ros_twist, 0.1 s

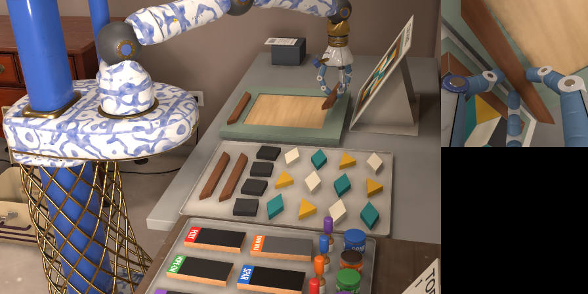R 561 412 873, 1 0 -100, -39 92 0, 30, tips 0 -23 146, 21 13 147, -19 10 146. Base. Camera 718 -1303 1594, -27 84 -46, 96 27 -7

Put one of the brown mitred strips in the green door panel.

twist: {linear: {x: -0.048, y: 0.030, z: 0.008}, angular: {x: 0.00, y: -0.01, z: -1.27}}
gripper: {position: 0.015}
thumb: {thumb_x: 0.000, thumb_y: 0.000, thumb_z: 0.000}
index: {index_x: 0.000, index_y: 0.000, index_z: 0.000}
middle: {middle_x: 0.000, middle_y: 0.000, middle_z: 0.000}
cmd_vel: {linear: {x: 0.000, y: 0.000}, angular: {z: 0.00}}
